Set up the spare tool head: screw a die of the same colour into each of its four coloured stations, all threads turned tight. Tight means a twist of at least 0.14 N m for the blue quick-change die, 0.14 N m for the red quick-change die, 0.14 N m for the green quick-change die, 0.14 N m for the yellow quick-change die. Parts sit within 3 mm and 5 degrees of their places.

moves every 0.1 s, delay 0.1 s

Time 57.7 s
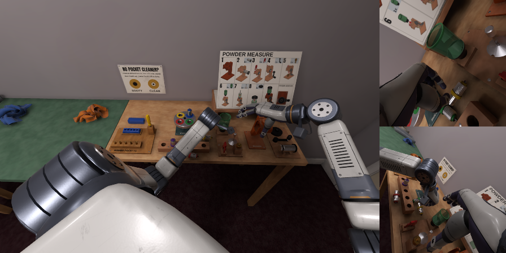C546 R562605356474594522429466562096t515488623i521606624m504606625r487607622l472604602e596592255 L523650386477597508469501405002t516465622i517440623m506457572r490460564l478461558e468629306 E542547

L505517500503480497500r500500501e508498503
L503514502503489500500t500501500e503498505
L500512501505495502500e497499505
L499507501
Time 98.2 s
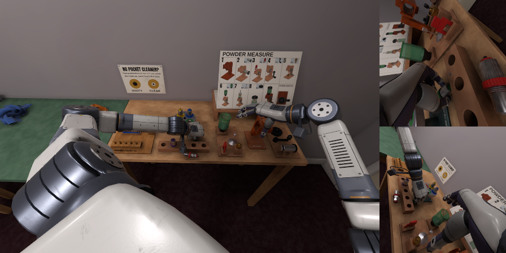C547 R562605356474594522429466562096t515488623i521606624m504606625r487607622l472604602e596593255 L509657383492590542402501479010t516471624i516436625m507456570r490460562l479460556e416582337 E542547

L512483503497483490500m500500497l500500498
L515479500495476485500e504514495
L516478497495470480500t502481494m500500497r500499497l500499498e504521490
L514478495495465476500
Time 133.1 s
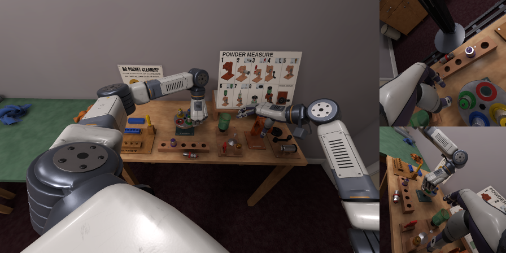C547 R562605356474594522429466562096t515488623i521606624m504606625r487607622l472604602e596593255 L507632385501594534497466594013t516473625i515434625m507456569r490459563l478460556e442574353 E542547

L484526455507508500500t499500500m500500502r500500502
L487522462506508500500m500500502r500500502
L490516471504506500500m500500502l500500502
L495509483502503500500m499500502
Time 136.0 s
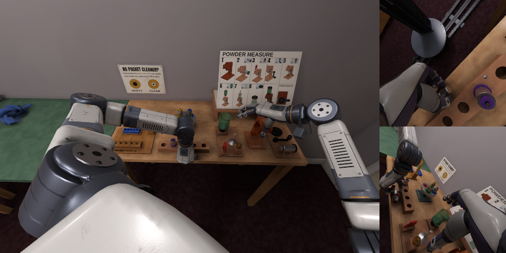C547 R562605356474594522429466562096t515488623i521606624m504606625r487607622l472604602e596593255 L496658355515583554517445581012t515472625i515434625m506457574r490459566l478460559e422576344 E542547

Lt500495500i500506500
Lt501494498i501507498
Lt502481494i503519493m500500497r500500498l500499498
Lt504469487i506530486r500500497l501500497
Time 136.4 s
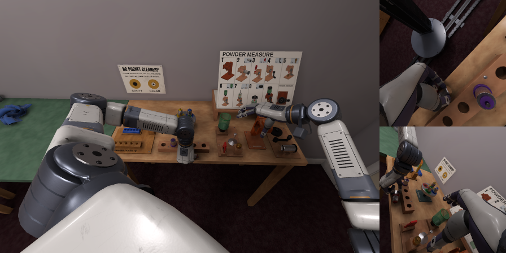C547 R562605356474594522429466562096t515488623i521606624m504606625r487607622l472604602e596593255 L496658355514583554517445581007t515469625i515438626m506456574r490460566l479461560e422576344 E542547

Lt504466484i506533483m500500497
L502496499t504465484m500500497r500500497l501500497
L503491498i506533483m500500497r500500497
L505484498t504467485i506533483m500500497l500500498
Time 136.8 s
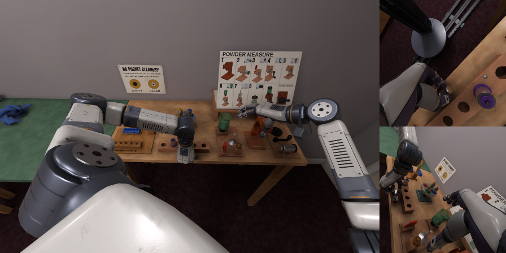C547 R562605356474594522429466562096t515488623i521606624m504606625r487607622l472604602e596593255 L497657355514583554517445581005t515467624i517439625m506456570r490460562l479461556e422576344 E542547

L506479500499500500500m500500497r500500497l500500498
L510475507
L513474515499499499500t507466484m500500497r500499497l500499498
L517477529
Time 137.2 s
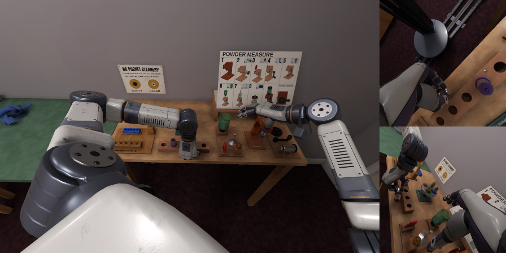C546 R562605356474594522429466562096t515488623i521606624m504606625r487607622l472604602e596593255 L500648356515584553517445582005t513467624i515439625m506456567r490460559l479461554e423575345 E542547

L520484541499499498500m500500497r500499498l500499498
L524493552e526504511
L526502557e535508512
L526513555t508467484m500499499r499499499l500499499e542512512
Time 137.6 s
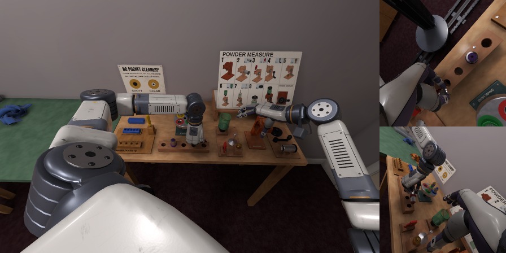C547 R562605356474594522429466562096t515488623i521606624m504606625r487607622l472604602e596593255 L508643373516584552515446583005t513467624i515439625m506456564r490459557l478459552e430575348 E542547

L524522550501501501500
L520526538502501502500
L515526527
L508522512503500501500
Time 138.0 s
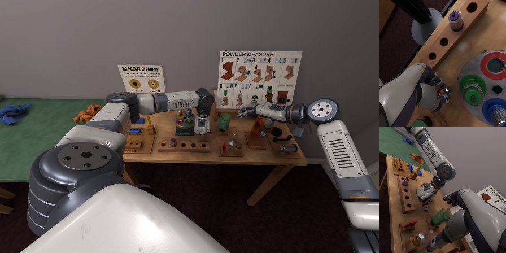C547 R562605356474594522429466562096t515488623i521606624m504606625r487607622l472604602e596593255 L517652391514584552517446583005t515467624i515439625m506455563r490458556l478458551e446580351 E542547

L503517503
hold
L500503499
hold
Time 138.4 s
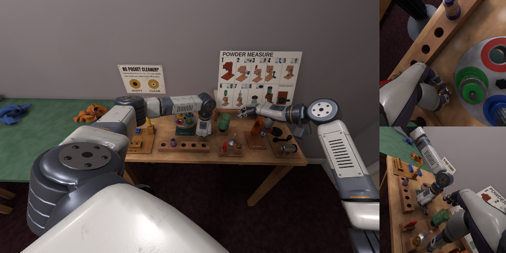C547 R562605356474594522429466562096t515488623i521606624m504606625r487607622l472604602e596593255 L518657393514583554517445581005t517467624i515439625m506455563r490458556l478458551e451584351 E542547

hold
hold
L500500500500501500500t501482494i503518494
Lt499500500i500501500
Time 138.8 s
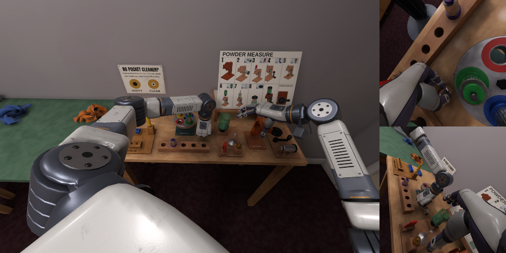C547 R562605356474594522429466562096t515488623i521606624m504606625r487607622l472604602e596593255 L518657393514583554517444581005t517467624i515439625m506455563r490458556l478458551e451584351 E542547

Lt500502500i500498500
Lt500504500i500496500
L501497501500496499500t500510499i500490499m500500502r500501502l500501501
L501494501499492497500t499511500i500489500m500500504r501503503l501503503
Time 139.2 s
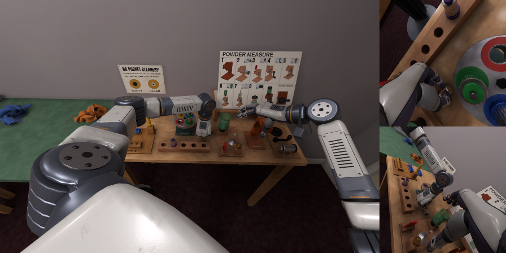C547 R562605356474594522429466562096t515488623i521606624m504606625r487607622l472604602e596593255 L518657393514583554517444581011t517471624i515435626m506455563r490458556l478458551e451584351 E542547

L501491501499488496500t499507500i500494500m500500506r500501506l501502505
L501490499499486495500t499502500m500500506
L502488498500484494500m500500506r500500504l500500502
L503489496500481493500m500501505r500500502l500500502
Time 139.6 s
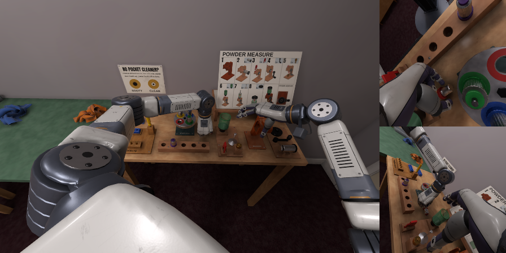C547 R562605356474594522429466562096t515488623i521606624m504606625r487607622l472604602e596593255 L519654393510583555500445583023t516479624i515427626m506455570r490460562l479461556e449583351 E542547

L504490494501476491500r500500502
L505491493502470489500r500500502
L504493491503464486500r500500502l501500502
L503495491504458483500r500500502
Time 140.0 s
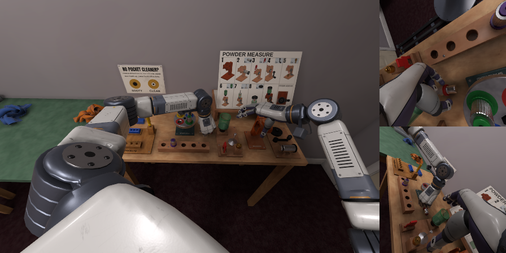C547 R562605356474594522429466562096t515488623i521606624m504606625r487607622l472604602e596593255 L520650391500581559464445576022t516479624i515427626m506456574r490460564l478461557e444583350 E542547

L502496492503454481500
L501497494503453479500l500500501
L500497498502453478500
L501497502501453478500e485507490
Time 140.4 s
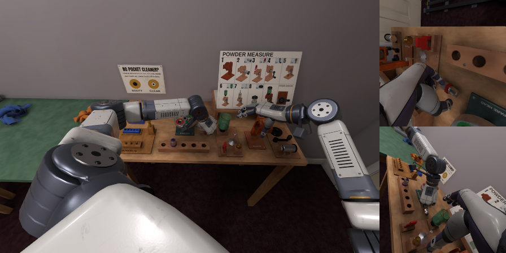C546 R562605356474594522429466562096t515488623i521606624m504606625r487607622l472604602e596593255 L520648389484580558416459534022t516479624i515427626m506456574r490460566l479461559e434584346 E542547

L502497506500452478500
L502499507500452478500
L502503508500453479500
L502505508501453479500
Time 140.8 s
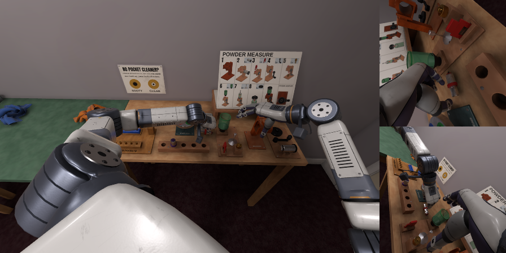C547 R562605356474594522429466562096t515488623i521606624m504606625r487607622l472604602e596593255 L520648390476586544405487473022t516479624i515427626m506456574r490460566l478461559e431589342 E542547

L503507507501452479500
L504507505502451479500
L507508503502452481500
L510510501502455483500e539534483
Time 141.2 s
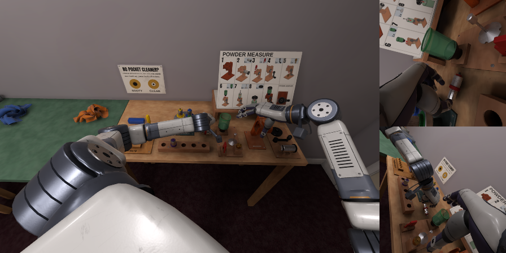C547 R562605356474594522429466562096t515488623i521606624m504606625r487607622l472604602e596593255 L522650392478593530441511420022t516479624i515427626m506456574r490460566l478461559e437603336 E542547

L511513501502464488500
L510515502503474493500
L508516502502484497500
L506514502501490499500
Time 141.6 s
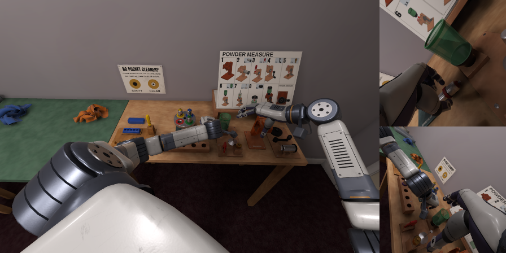C547 R562605356474594522429466562096t515488623i521606624m504606625r487607622l472604602e596593255 L525656393480595523484520403022t516479624i515427626m506456574r490460566l478461559e450614330 E542547

L503508501501495501500
hold
hold
hold
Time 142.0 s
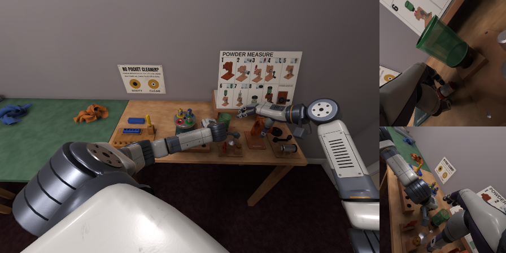C547 R562605356474594522429466562096t515488623i521606624m504606625r487607622l472604602e596593255 L527658393478595523490521403022t516479624i515427626m506456574r490460566l478461559e456616328 E542547

Lt499496501i500505500
hold
Li500506500
Lt500494500i500503500
Lt500494500i500501500
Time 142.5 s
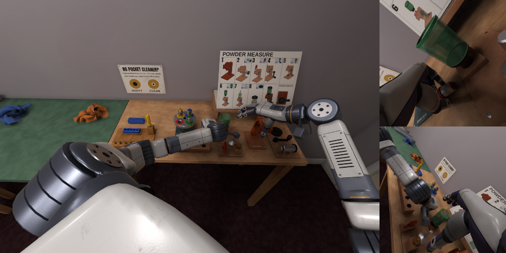C547 R562605356474594522429466562096t515488623i521606624m504606625r487607622l472604602e596593255 L527658393478595523490521403017t515475625i515431626m506456574r490460566l478461559e456616328 E542547

Lt500494500
Lt500495500
Lt500496499i500506499
Lt501492497i501512497m500500497r500500497l500499498
Ll501500497
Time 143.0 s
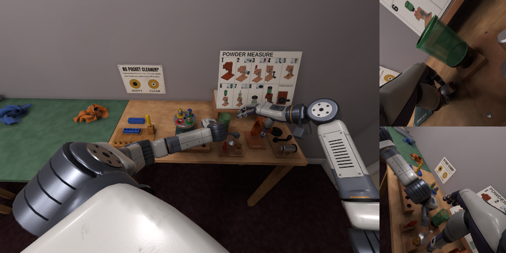C546 R562605356474594522429466562096t515488623i521606624m504606625r487607622l472604602e596593255 L527658393478595523490521403011t515470625i515431626m506456574r490460566l478461559e456616328 E542547

L499499499501500498500t500490497i501511497m500500497r500500497l501499497
L497495496504501496500i501510498m500500497r500500497l501499498
L493489492508502493500m500500497r500500497l501499498
L489482487511503489500t501489497m500500497l500500498
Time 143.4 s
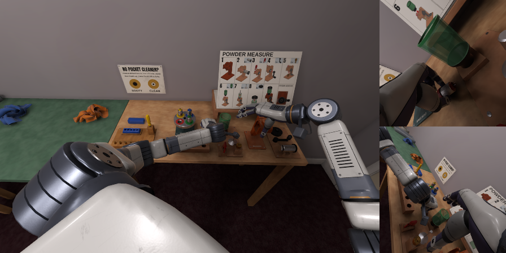C547 R562605356474594522429466562096t515488623i521606624m504606625r487607622l472604602e596593255 L526658392481595524490523403010t515470624i515434625m507456570r490460563l479460556e454616328 E542547

L483475482511501482500m500500497r500500497l500500498
L477468478509496473500t501488497i502510497m500500497l500500498e447495483
L468461478504491463500t501486496i502512496m500500497r500499497l500499498e440490478
L460457481499487456500t501484496i502514496m500500497l500499498e435485473
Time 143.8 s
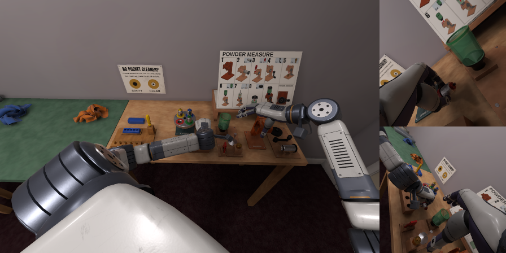C547 R562605356474594522429466562096t515488623i521606624m504606625r487607622l472604602e596593255 L521649386503592538497538408010t515470624i515435626m507456566r490460559l479460554e438616323 E542547

L454458489497487452500t501482494i502516495m500499498r500499498
L451461498498489452500t502480494i503517495m500499498r500499499l500499499
L450469508501492452500t502479493i503520494
L449481518504494454500r499499499
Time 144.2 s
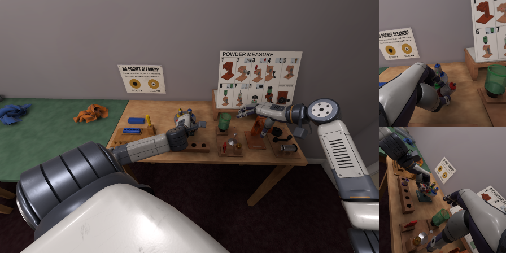C547 R562605356474594522429466562096t515488623i521606624m504606625r487607622l472604602e596593255 L506632382551576541534526410010t515469624i515435625m507455563r490459557l478458552e412608310 E542547

L453495526505496458500i503520493r499499499
L463506529505499465500
L477511526505501472500
L489510520504501479500
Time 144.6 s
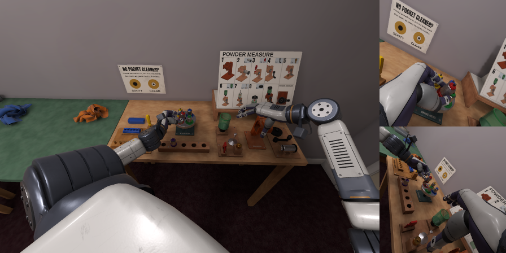C546 R562605356474594522429466562096t515488623i521606624m504606625r487607622l472604602e596593255 L489626391581534547548507413009t514469624i515435625m507455563r490458556l478458551e406612287 E542547

L497506513502501486500
L500502506
hold
hold
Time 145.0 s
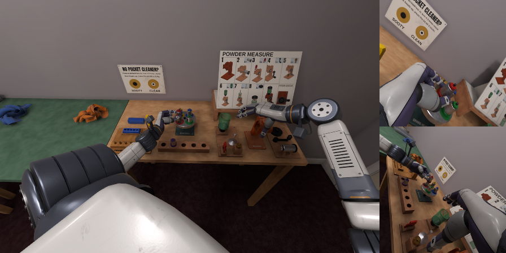C547 R562605356474594522429466562096t515488623i521606624m504606625r487607622l472604602e596592255 L486629397587514547547500412009t514469624i515435625m507455563r490458556l478458551e414620282 E542547

hold
L500501500499500500500
L500503499498500499500
L500504499498500499500
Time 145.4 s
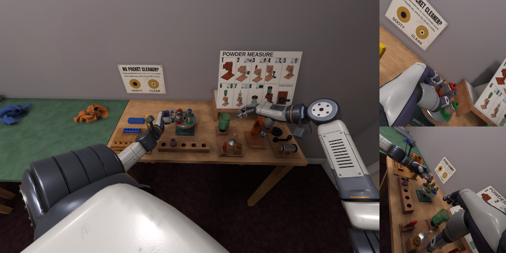C547 R562605356474594522429466562096t515488623i521606624m504606625r487607622l472604602e596592255 L486629397587515547547499412009t514469624i515435625m507455563r490458556l478458551e414620282 E542547

L500504499498500500500
L500504500498500500500
L500504500
L500505500t504479493r500499499
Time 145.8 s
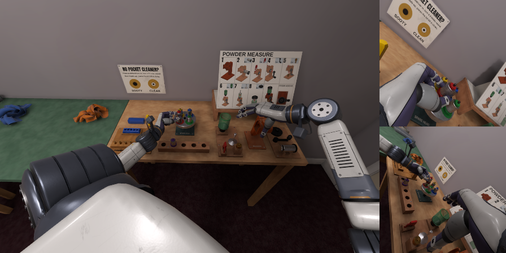C547 R562605356474594522429466562096t515488623i521606624m504606625r487607622l472604602e596592255 L486631397587515546547496412009t514469624i515435625m507455563r490458556l478458551e414619283 E542547

L500505500
L500505499
L500505499
L500507499
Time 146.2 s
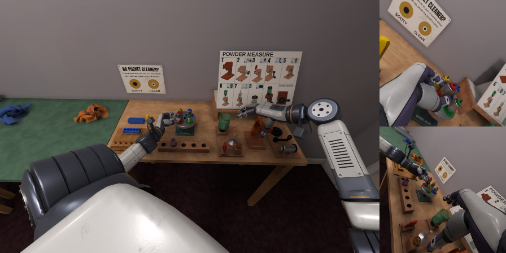C547 R562605356474594522429466562096t515488623i521606624m504606625r487607622l472604602e596593255 L486633397587515546547496412009t515469624i515435625m507455563r490457556l478458551e415620282 E542547

L500499500
hold
hold
hold
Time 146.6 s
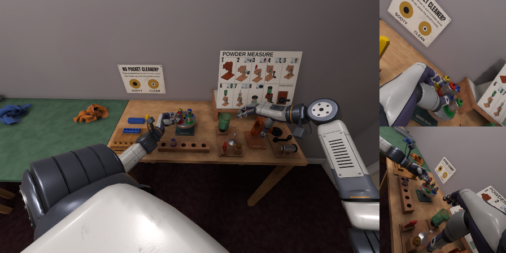C547 R562605356474594522429466562096t515488623i521606624m504606625r487607622l472604602e596592255 L486633397587515546547496412009t515469624i515434625m507455563r490457556l478458551e415620282 E542547

hold
hold
hold
L501502500
L500504499
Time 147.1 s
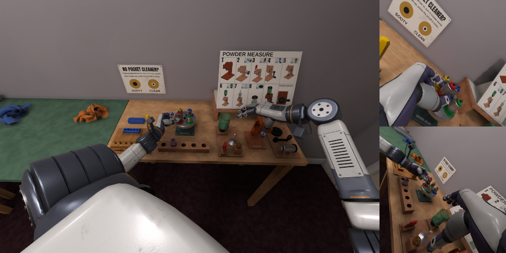C547 R562605356474594522429466562096t515488623i521606624m504606625r487607622l472604602e596592255 L486633397587515546547496412009t515469624i515434625m507455563r490457556l478458551e415620282 E542547

L500506499
L500507499
L501506500
L501504500
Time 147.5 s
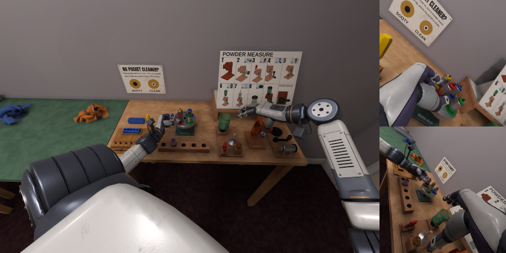C547 R562605356474594522429466562096t515488623i521606624m504606625r487607622l472604602e596593255 L486635397587516546547496412009t514468624i515434625m507455563r490457556l478458551e416621282 E542547

L500504499
L500504499
L500505500
L500504500
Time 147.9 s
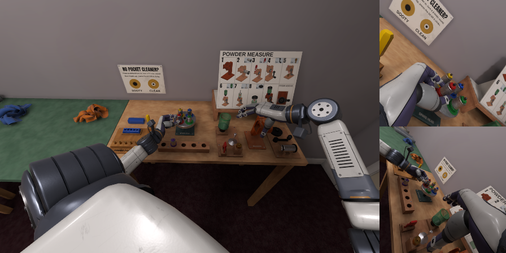C547 R562605356474594522429466562096t515488623i521606624m504606625r487607622l472604602e596592255 L486636397587515546547496412009t514468624i515434625m507455563r490457556l478458551e417622281 E542547

L500502499
hold
hold
L500499500
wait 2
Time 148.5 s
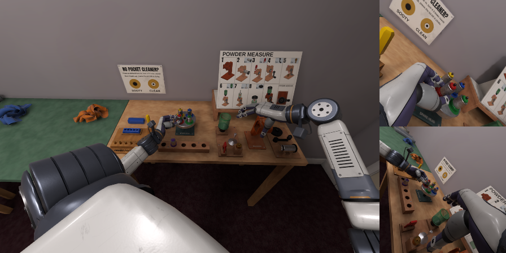C547 R562605356474594522429466562096t515488623i521606624m504606625r487607622l472604602e596592255 L487637397587515546547496412009t514469624i515434625m507455563r490457556l478458551e418623281 E542547

hold
L500500499t503486495i502516495
L499500499499500500500t501495499i501506499
L496497496495497502500t500501500i500499500
L494493494489492505500t500503500i500497500
L495486492481487508500t500505500i500495500e474478516
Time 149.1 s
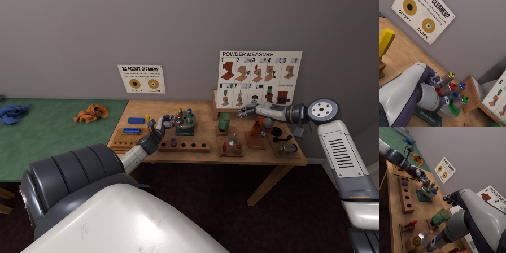C547 R562605356474594522429466562096t515488623i521606624m504606625r487607622l472604602e596592255 L486637396586519548550493414011t514470624i515433626m507455563r490457556l478458551e416621281 E542547

L499482491474484510500t500507500m500501505r500502504l501502503
L503482493470484512500t501505500i500498500m500501506r500501504l500501503
L505483498468484513500m500500506r500502507l501502505
L506483502468484513500i500501500m499500506l500501502e518486568
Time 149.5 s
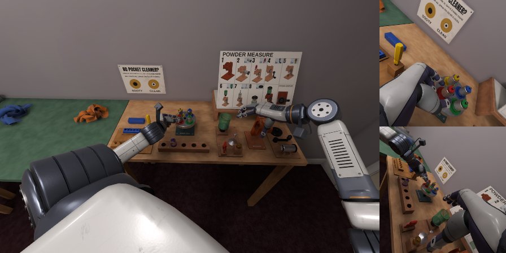C546 R562605356474594522429466562096t515488623i521606624m504606625r487607622l472604602e596593255 L485631394570547553569474432019t514476624i515429626m507456567r490459559l478459554e408613292 E542547

L507484507468484513500m500500502r500500504l500500502e530486573
L506485511468484514500m500500502r500500502l500500502e540483573
L505488514471485513500m500500502r500500502e546484563
L505492513476487512500m500501503r500500502e544488547
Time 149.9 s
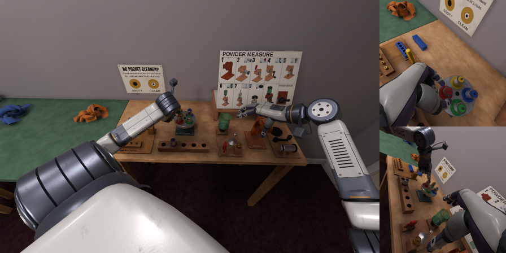C547 R562605356474594522429466562096t515488623i521606624m504606625r487607622l472604602e596593255 L486627396549578539586465463019t515476624i515429626m507456571r490459564l478460557e419607319 E542547

L506497513480489510500m500500502r500500502l500500501e541490536
L508499512482491509500m500500502e527471539
L506505510481490509500l501500501e514451543
L502511509481487510500e512444541
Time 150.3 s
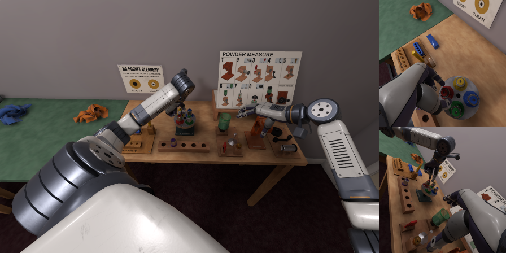C546 R562605356474594522429466562096t515488623i521606624m504606625r487607622l472604602e596593255 L488627400532592521594470485018t515476624i515429626m507457574r490459566l478460558e433601336 E542547

L499514504482487509500e515455531
L500512497486491506500l500501501e512471519
L500509491491495503500e505485509
L500506492495498501500e502494503
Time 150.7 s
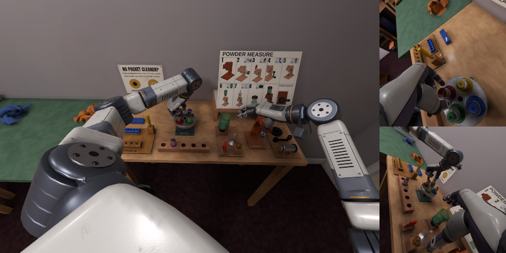C547 R562605356474594522429466562096t515488623i521606624m504606625r487607622l472604602e596592255 L488631399520598504598480505018t515476624i515429626m507457574r490459566l479461559e438583348 E542547

hold
hold
hold
hold
hold
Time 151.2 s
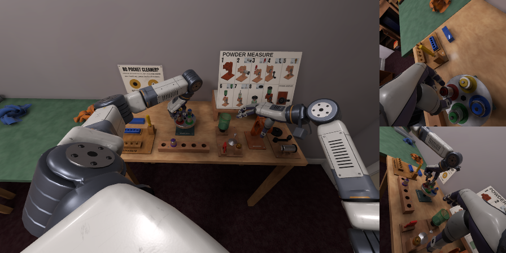C547 R562605356474594522429466562096t515488623i521606624m504606625r487607622l472604602e596593255 L488633398520598501598480507018t515476624i515429626m507457574r490459566l478461560e439582349 E542547

Lt500496500i500507499
L501500500500501500500
L501500500500502500500t500496500i500506500
Lt500499500i500499500
L500500500500502500500t500495499i501506499m500500499r500500499l501500499
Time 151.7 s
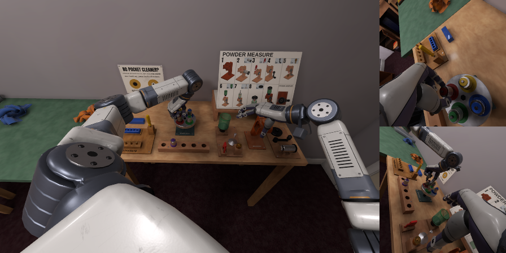C547 R562605356474594522429466562096t515488623i521606624m504606625r487607622l472604602e596593255 L488633398520598501598480506013t515473624i515434625m507457574r490459566l478461560e439582349 E542547

L500500500500504500500t501489497i502513496m500500497r500500497l501500497
L500500501500518500500t502484495i503518494
L500500502500535500500t501485496m500500497r500500497
L501500502500549500500t501485496i503517495m500500497r500500497l501499497
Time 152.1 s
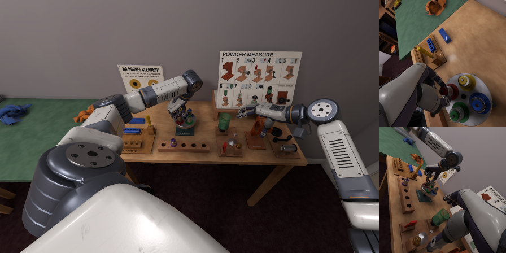C547 R562605356474594522429466562096t515488623i521606624m504606625r487607622l472604602e596593255 L488633398520598499598480496011t516471624i515435625m507457572r490460564l479461557e437581349 E542547

L501500502500556500500t500487497i502514496m500500497
L502500502500558499500t499493498i501509498m500500497r500500497
L502500502500559499500t499495499i501508498m500500497r500500497l500500498
L502500501500559499500m500500497l500500498e469477490
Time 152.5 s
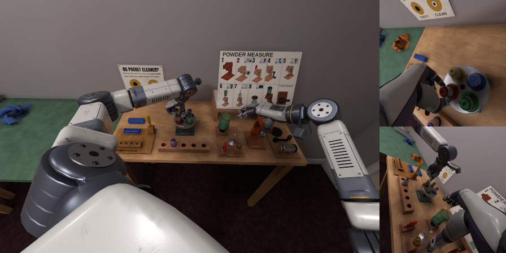C546 R562605356474594522429466562096t515488623i521606624m504606625r487607622l472604602e596593255 L488633398514598486571480433011t515471624i515435625m507457568r490460561l479460554e427576347 E542547

L503500500500560500500t500494499m500500497r500499497
L503500500500559500500l500499499
L503500499500558499500t500492498i501510498m500499498l500499499
L503500499500556499500t501490498i502512497r500499499
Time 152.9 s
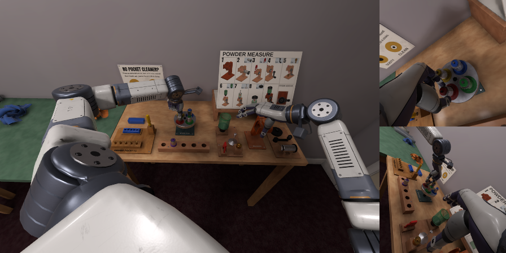C547 R562605356474594522429466562096t515488623i521606624m504606625r487607622l472604602e596593255 L488633398499598480500480402012t515472624i515435625m507456565r490459558l479460552e417568343 E542547

L502500499500553499500t500488497i502514496m500499498l500499499
L502500499500552499500t501487496i503516495r499499499
L502500498500552500500t500490497i502513496r499499499
L501500498501552500500t500494499i501509498
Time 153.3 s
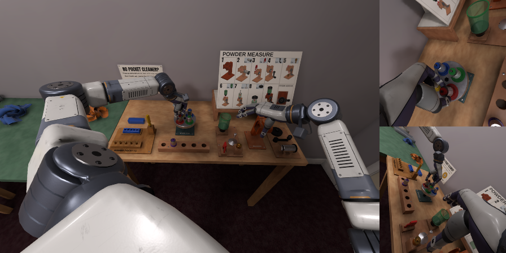C547 R562605356474594522429466562096t515488623i521606624m504606625r487607622l472604602e596593255 L488633398487598485434480428011t515471624i515435625m507455563r490458557l478459551e413565341 E542547

L501500498500552500500i501508498
L501500498500554500500m500500501
L500500497500557500500e523512512
L499500497500559500500t500493498
